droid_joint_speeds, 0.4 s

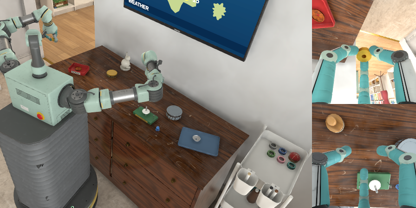R joints 105 56 -99 95 -128 96 -40, 588 -376 169, 36 -10 -93, -60 -79 -14, 55, tips 0 -36 147, 31 18 147, -31 18 147. L joints 105 60 -87 95 -137 115 124, 559 418 227, 34 14 -93, -61 79 -10, 24, tips 0 20 147, 17 -10 146, -18 -10 147. Torso joints 251. Base. Camera -755 -902 1216, 72 26 -65, 44 -89 12

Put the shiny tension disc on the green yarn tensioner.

[0.00, -0.01, 0.00, 0.00, 0.00, 0.00, 0.00, 0.61, 0.000, 0.000, 0.000, 0.000, 0.000, 0.000, 0.000, 0.000, 0.000, 0.00, 0.00, 0.00, -0.01, 0.00, -0.01, 0.00, 0.94, 0.000, 0.000, 0.000, 0.000, 0.000, 0.000, 0.000, 0.000, 0.000, 0.000, -0.079, -0.272, -0.091]
